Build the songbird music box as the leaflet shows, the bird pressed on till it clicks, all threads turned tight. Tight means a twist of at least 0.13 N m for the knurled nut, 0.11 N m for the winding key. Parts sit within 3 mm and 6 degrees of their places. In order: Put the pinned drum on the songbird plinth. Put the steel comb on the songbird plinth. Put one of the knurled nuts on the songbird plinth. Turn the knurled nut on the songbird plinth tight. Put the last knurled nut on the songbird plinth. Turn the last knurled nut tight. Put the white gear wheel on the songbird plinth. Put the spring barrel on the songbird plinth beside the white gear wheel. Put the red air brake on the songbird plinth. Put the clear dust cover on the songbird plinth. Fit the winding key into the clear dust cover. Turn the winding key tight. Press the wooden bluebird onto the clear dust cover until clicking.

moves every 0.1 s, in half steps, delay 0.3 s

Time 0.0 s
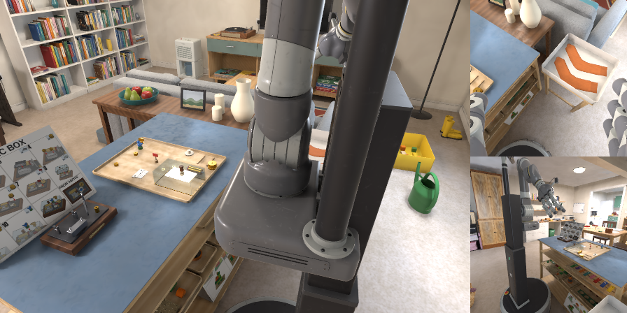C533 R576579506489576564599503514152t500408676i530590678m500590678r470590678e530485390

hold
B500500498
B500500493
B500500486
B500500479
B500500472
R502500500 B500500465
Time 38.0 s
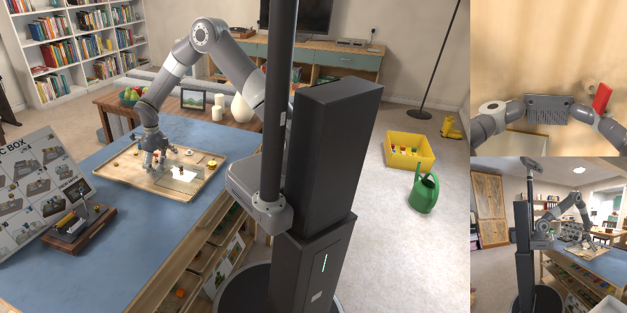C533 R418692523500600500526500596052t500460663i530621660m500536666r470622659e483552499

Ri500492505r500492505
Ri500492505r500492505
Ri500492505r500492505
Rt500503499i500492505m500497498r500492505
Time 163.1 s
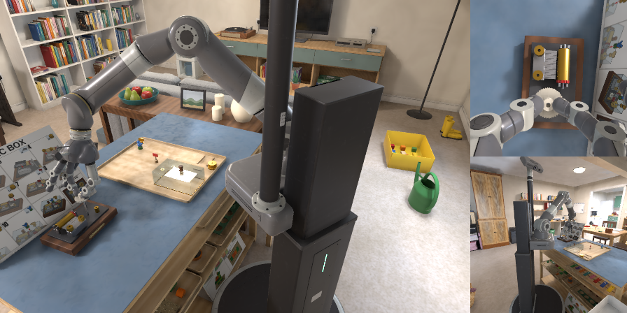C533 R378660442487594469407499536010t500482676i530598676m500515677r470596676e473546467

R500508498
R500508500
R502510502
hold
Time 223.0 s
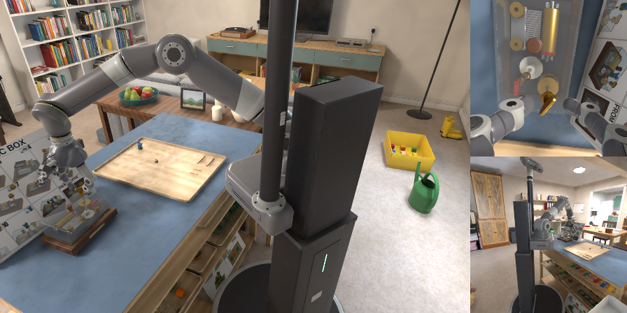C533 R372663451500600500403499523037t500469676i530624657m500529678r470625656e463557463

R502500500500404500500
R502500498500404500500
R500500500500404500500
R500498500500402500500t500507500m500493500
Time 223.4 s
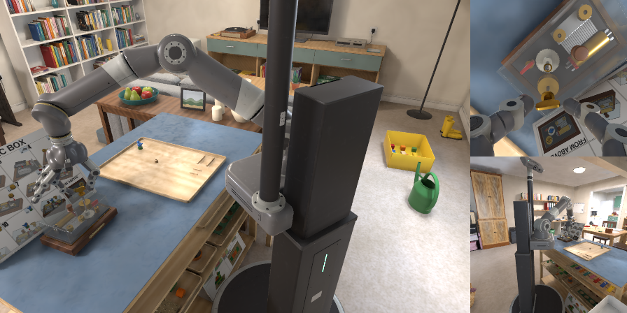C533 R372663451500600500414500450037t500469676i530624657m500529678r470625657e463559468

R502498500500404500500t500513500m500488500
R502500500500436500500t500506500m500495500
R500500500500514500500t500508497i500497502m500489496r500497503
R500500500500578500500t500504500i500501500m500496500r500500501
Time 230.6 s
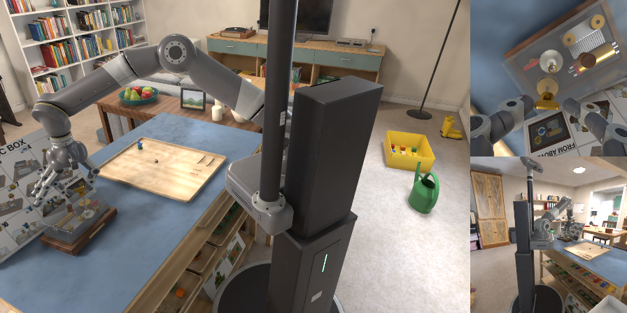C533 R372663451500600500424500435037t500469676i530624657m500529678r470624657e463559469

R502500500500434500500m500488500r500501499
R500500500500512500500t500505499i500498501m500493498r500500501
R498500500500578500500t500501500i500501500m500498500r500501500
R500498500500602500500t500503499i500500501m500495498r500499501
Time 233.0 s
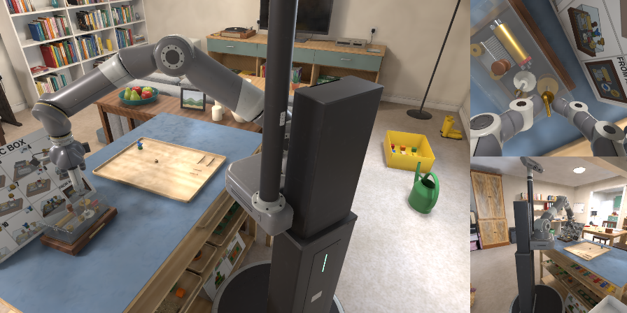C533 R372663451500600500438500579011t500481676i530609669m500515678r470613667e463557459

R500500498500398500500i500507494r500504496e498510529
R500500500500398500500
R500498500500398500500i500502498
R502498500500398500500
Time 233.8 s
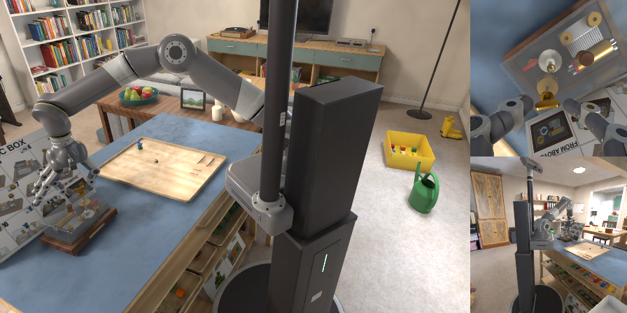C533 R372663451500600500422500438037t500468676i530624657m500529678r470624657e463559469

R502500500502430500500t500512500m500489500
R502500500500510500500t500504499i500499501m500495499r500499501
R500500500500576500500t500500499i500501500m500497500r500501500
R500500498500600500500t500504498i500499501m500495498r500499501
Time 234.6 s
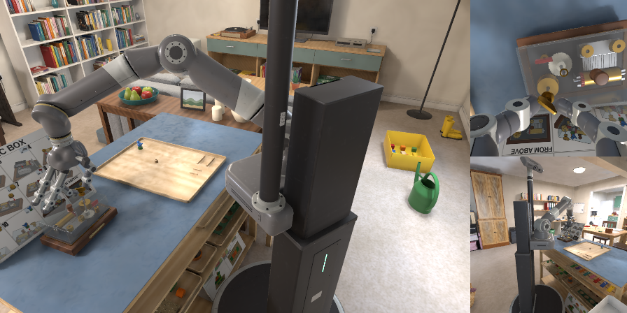C533 R372663451500600501438500422016t500478675i530624658m500517677r470623658e463560471

R500498502500604500500t500509497i500494504m500490496r500494504
R500498502500604500500t500506499i500495504m500494499
R500498502500604500500t500504499i500497502m500497500r500493505
R500498502500604500500t500502500m500499501r500493505
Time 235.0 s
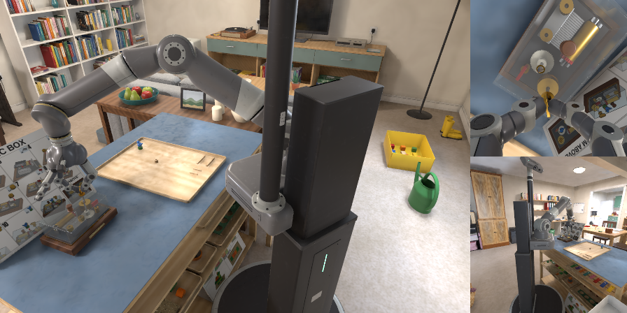C533 R372663451500600500401500488000t500486673i530613666m500508674r470612667e463559467

R502500500500604500500t500501500m500501501r500495503
R502500500500604500500t500501500m500502501r500503498
R500502500500598500500t500500499i500502498m500502501r500507495
R500502500500560500500t500500499i500504497m500501500r500512492
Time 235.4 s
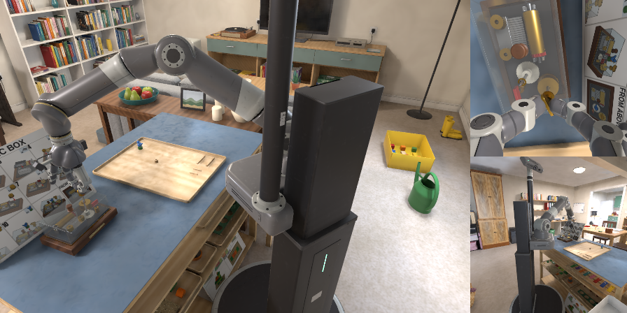C533 R372663451500600500422500563004t500484675i530608670m500511676r470606672e463557462

R498502500500520500500t500500499i500505496m500501500r500511492
Rt500501500r500510492
Rt500502500i500503498m500497499r500507494
R498500498500502500500t500505499i500498501m500492497r500504497
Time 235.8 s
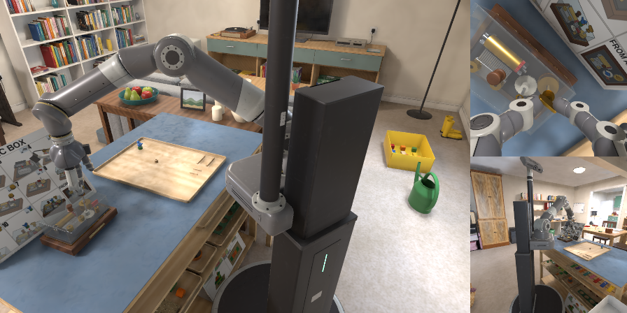C533 R372663452500600500468500595011t500481675i530611668m500516678r470610669e463556457

R498500500500508500500i500494504r500501500
R498502500500512500500m500493498r500499501
R498502500502510500500t500504499i500492505m500494498r500497502
Rr500497502
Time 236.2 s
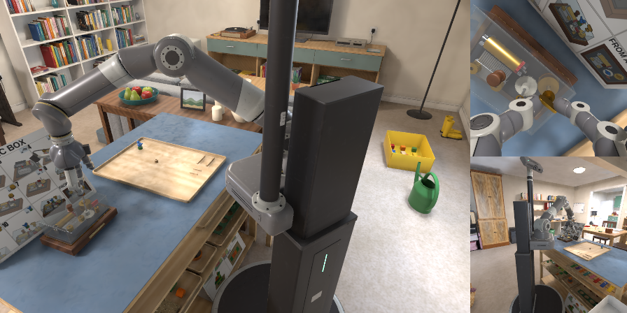C533 R372663451500600499470501595012t500481676i530612667m500516678r470614666e463556457

Rt500504499i500496502m500495498r500499500
Ri500499500r500499500
R498502500500496500500t500503499i500501499m500496499
R498502500500468500500t500501500i500501500m500499500
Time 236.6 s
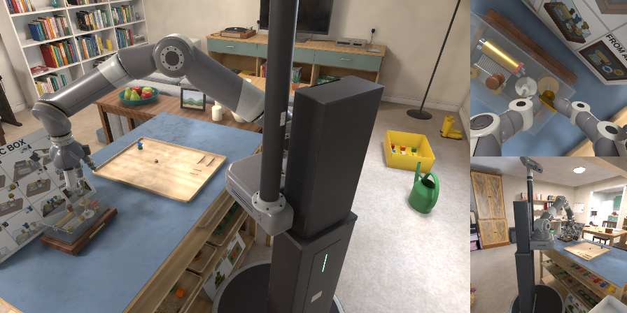C533 R372663451500600500475500597013t500481676i530604672m500517678r470611668e463556456

R498502500500438500500t500499500m500501500e499504522
R498502500500426500500t500497500m500503500
R498500500500428500500t500496500m500505500
R500500498500454500500t500496500i500506496r500505497
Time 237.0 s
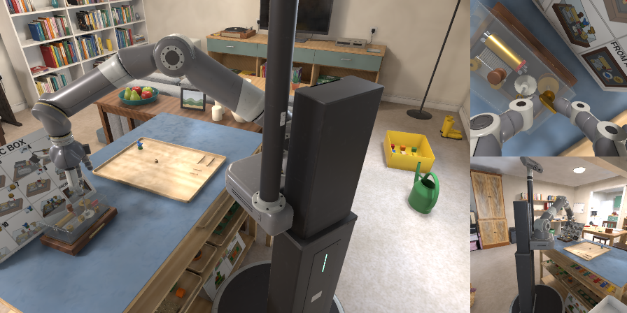C533 R372663451500600500459500591012t500481676i530605671m500516678r470610668e463556457

Ri500513491r500509494
Ri500514490r500511492
Ri500513490r500508493
R502494502i500509493r500505495
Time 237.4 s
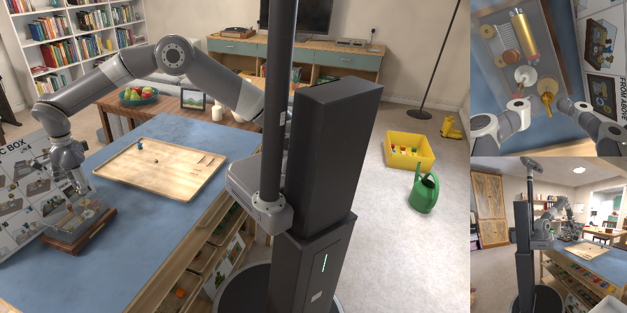C533 R372663451500600500425500566020t500477676i530607670m500521678r470613666e463557461

R503464508500502502500i500506495r500503497
R505438522499504504500r500503497
R511446561501508518500i500501499r500503497
R518474600502514532500t500496500i500503497m500503500
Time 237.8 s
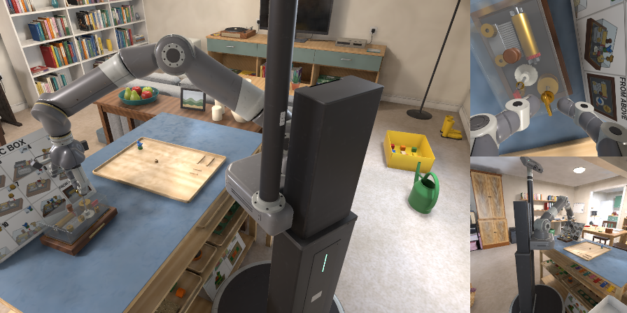C533 R372662452500600500425500566022t500476676i530622659m500521678r470619662e463557461

R524494612504516540500t500495500m500505500r500503497e580432553
R523506604504516542500r500507494
R520514600505516538500
R519520610504520530500
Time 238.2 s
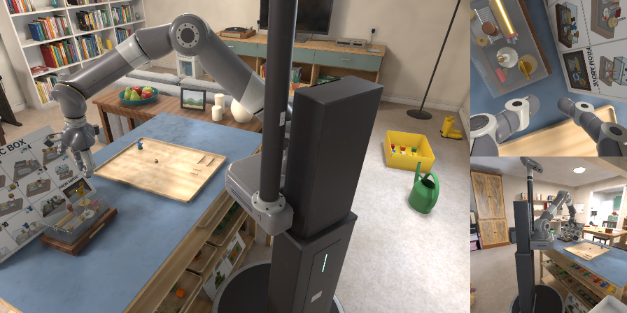C533 R374653468483598502432486572024t500475676i530622659m500522678r470618663e473545466

R519524623503524520500
R518526627501524510500
R517528625500524502500
R519526625500524502500
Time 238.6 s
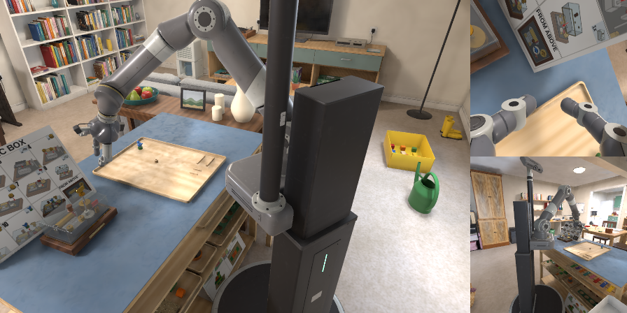C533 R378656491460591509448469580031t500472676i530622659m500526678r470624658e486537474

R518526627498524500500
R518526627495524491500
R514524617489522481500
R509520596487516476500
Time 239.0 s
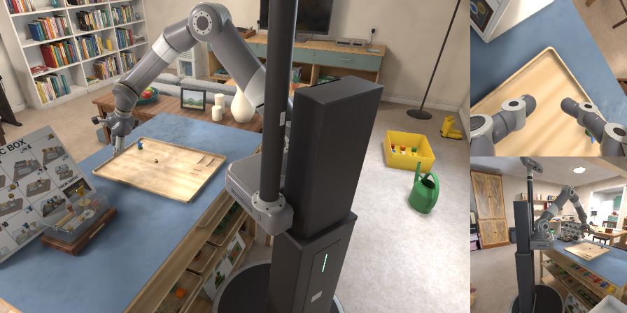C533 R381662519460590517464468588031t500472676i530622659m500526678r470624657e485540483

R507516576486512474500
R505514568486510474500
R505514562487510478500
R506514556490508483500
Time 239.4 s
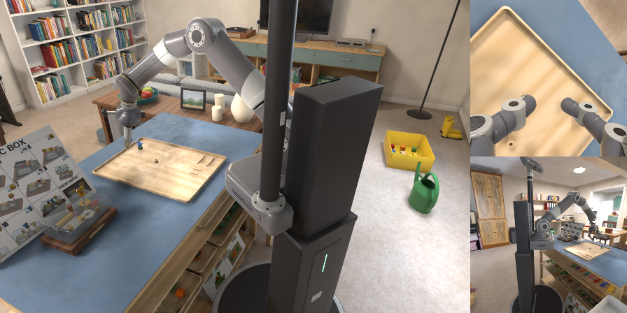C533 R384667543476596513474480595031t500472676i530622659m500526678r470624657e481551495

R505514548492506485500
R504514546492506487500
R504518544492506489500
R506526540495504493500
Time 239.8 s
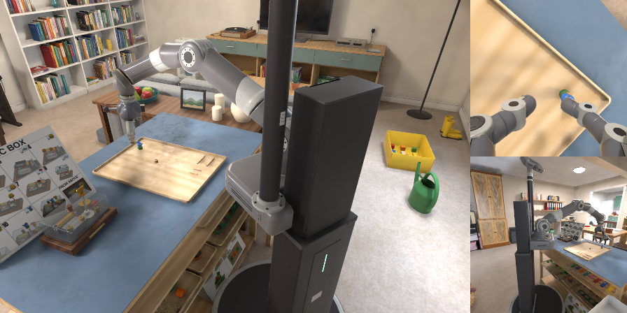C533 R386670556492600505478493597031t500472676i530622659m500526678r470624657e473568503

R504530532497504496500
R502520518
hold
hold
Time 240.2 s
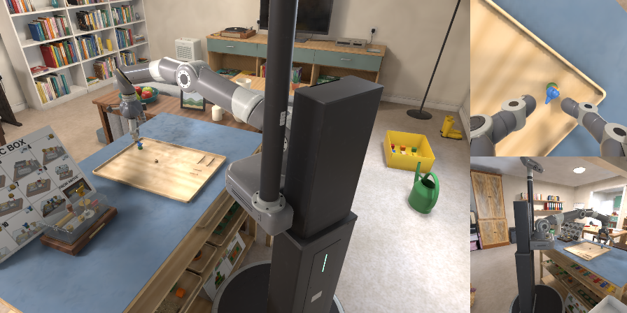C533 R387675565499600500482500598031t500472676i530622659m500526678r470624657e468587508

hold
R500522500500506498500
R502542500500512498500
R502546500
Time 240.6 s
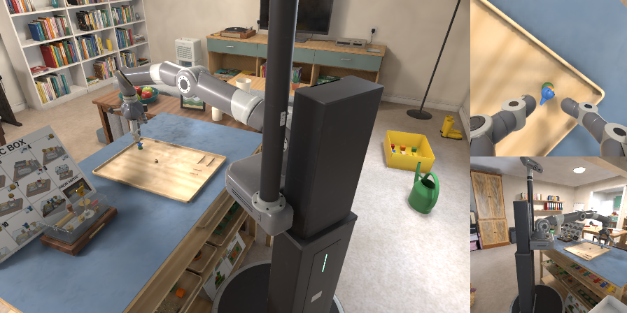C533 R387676566500600500483500598031t500472676i530622659m500526678r470624657e467592509

R502534500
R502524500
R500518500
R500510502
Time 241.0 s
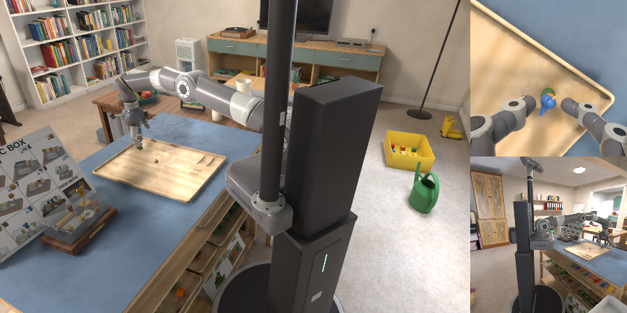C533 R388684566501600500488500599031t500472676i530622659m500526678r470625657e466596509

R500506500
R500502500
hold
Rt500504500i500502498m500496500
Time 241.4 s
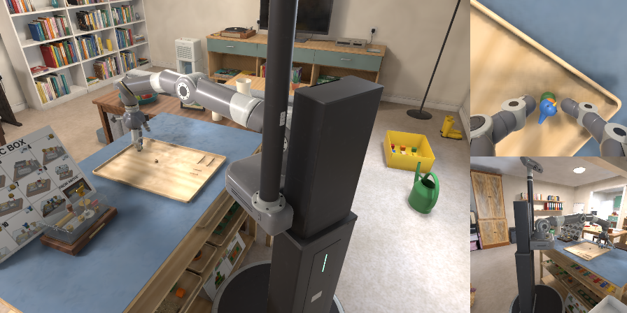C533 R388688566501600500488500599031t500472676i530622659m500526678r470625657e466598510

Rt500505500m500495500
Rt500505500
Rt500505500i500503497m500495500
Rt500505500m500495500
Rt500505500m500495500
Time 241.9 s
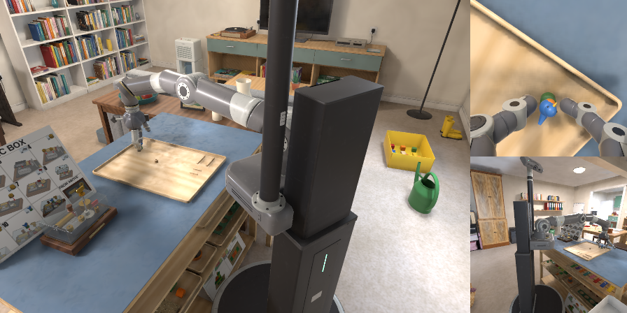C533 R388688566500600500488500599027t500474676i530622660m500524678r470625657e466598510

Rt500505500m500495500
Rt500502499m500496499
Rt500506497i500501499m500489495r500497502
Rt500511495i500497502m500481492r500493506
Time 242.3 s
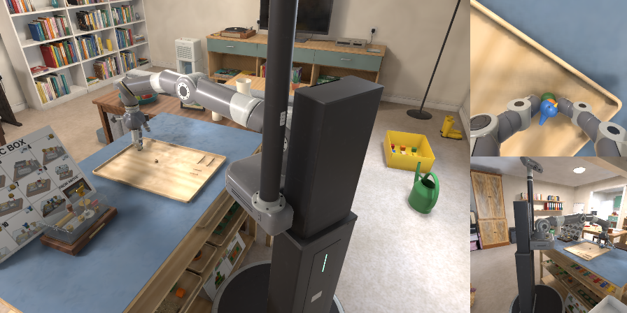C533 R388688566500600500488500599017t500479676i530621660m500519678r470625657e466598510

R500500500500502500500t500513495i500493505m500480491r500490508
R500496500t500513495i500493506r500492506
R500490500i500495503r500494504
R500482500i500498501r500497502
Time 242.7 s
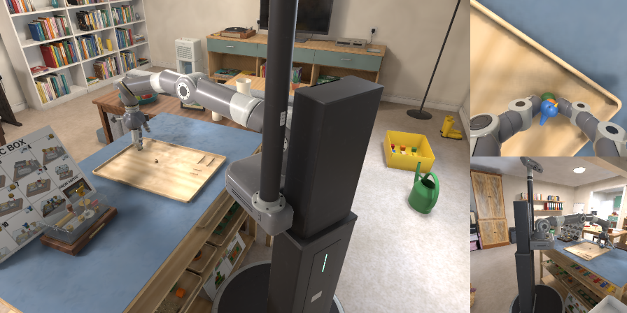C533 R388688566500600500488500599013t500480675i530619662m500517677r470620661e466598510

R500474500i500497502
R500468500i500493504
R502466500
R502466500i500496502r500503498
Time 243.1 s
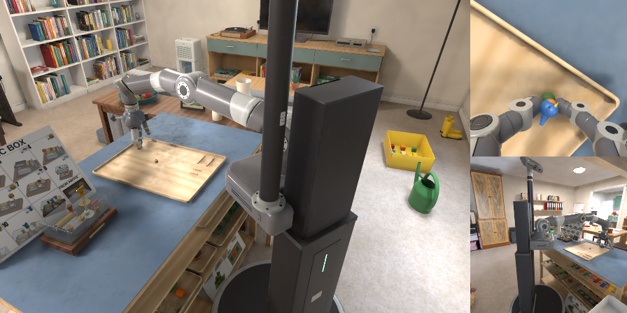C533 R388686566500600500489500599012t500481675i530609669m500516677r470606671e466597510

R500470500i500496502
R500484500i500496502
hold
Ri500496502r500502498
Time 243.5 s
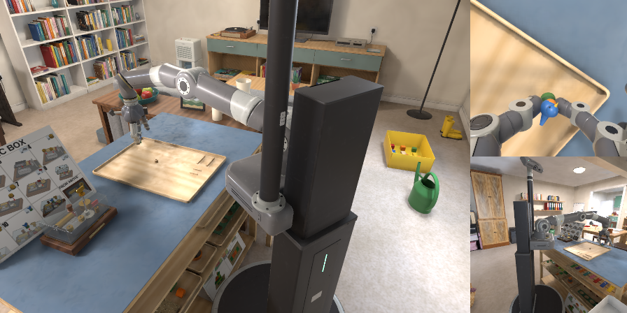C533 R388679566500600500489500599012t500481675i530603673m500516677r470605672e467593509

hold
R499496496
R499488478503506504500
R498478456505512505500
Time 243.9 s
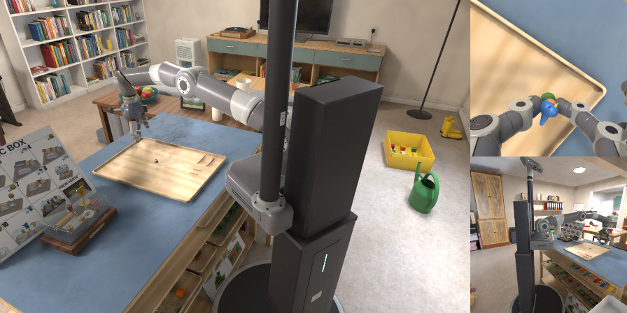C533 R388677566500600500489500599012t500481675i530599675m500516677r470605672e467593509

R498474444505514509500
R496480444508514513500
R498486446508516517500
R498486442509516519500
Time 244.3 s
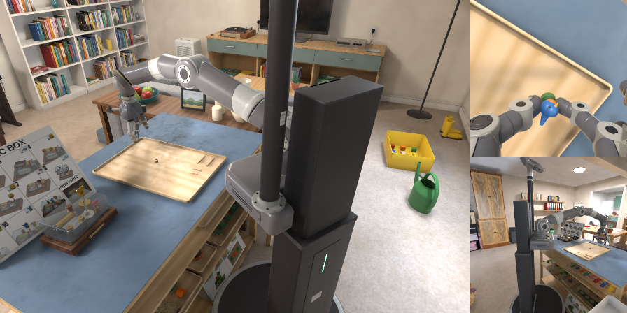C533 R387673559498600502494498600012t500481675i530598675m500516677r470602674e468582506

R498484440507516521500
R498482430506522527500
R499482417505526534500
R497480407503530534500
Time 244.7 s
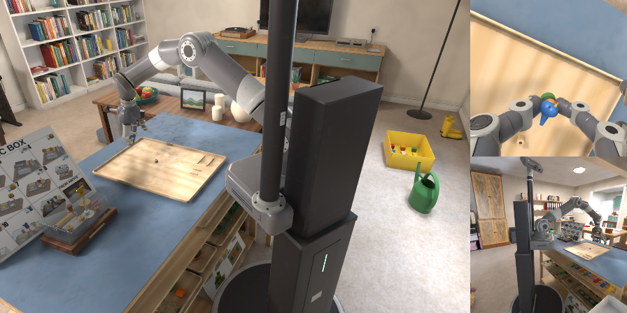C533 R386670547485598510507491599012t500481675i530597675m500516677r470602674e474562498

R496480396494536529500
R492478386483540525500
R490476384476542515500
R490476384473542510500
